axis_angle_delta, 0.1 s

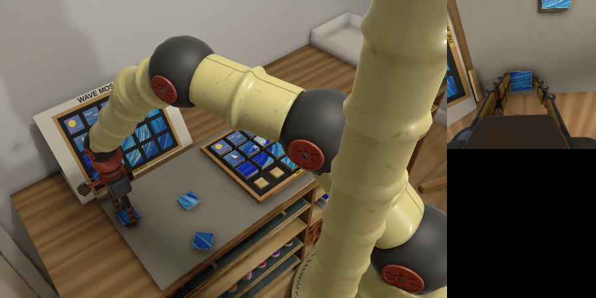R 573 426 38, 1 0 -100, -95 -31 -1, 54. Base. Camera -160 341 940, 68 -20 -70, -33 -94 -5

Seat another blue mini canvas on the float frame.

position: 0.0 0.0 0.0; rotation: 0.49 -0.87 -0.01 0.1; gripper: 4.7
base: 0.0 0.0 0.0
